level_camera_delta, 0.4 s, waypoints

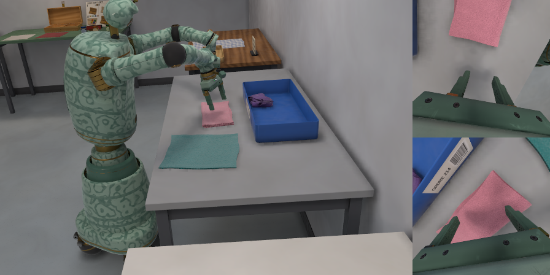R 9 631 1696, 24 97 -3, -51 10 -85, 103. L -33 607 1946, -11 99 -5, -99 -11 -6, 50. Base. Camera 1510, -3 43 90, 100 7 0

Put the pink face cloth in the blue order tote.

R480510540486450474500 L460485555504500491500 B500499500
